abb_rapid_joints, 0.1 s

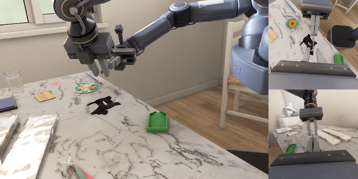R joints -5 96 47 46 33 40 63, 580 297 126, 1 100 -5, 100 -1 0, 2. L joints 20 53 -15 48 23 87 57, 579 370 127, 0 -54 -84, -100 0 0, 21. Torso joints 462. Camera 329 942 300, 25 -90 -35, -97 -24 -6
T_ROB_R: MoveAbsJ [-5.4,96.2,47.3,46.2,32.7,40.4,62.9], vmax, fine, tool0;
T_ROB_R: g_MoveTo 2.4;
T_ROB_L: MoveAbsJ [20.0,52.9,-15.1,48.4,23.2,86.6,56.9], vmax, fine, tool0;
T_ROB_L: g_MoveTo 21.3;
Set_torso [462.3];

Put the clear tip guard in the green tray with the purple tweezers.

T_ROB_R: MoveAbsJ [-5.5,96.2,47.3,46.1,32.6,40.4,62.8], vmax, fine, tool0;
T_ROB_R: g_MoveTo 0.0;
T_ROB_L: MoveAbsJ [19.9,53.0,-15.1,48.2,23.2,86.6,57.0], vmax, fine, tool0;
T_ROB_L: g_MoveTo 0.3;
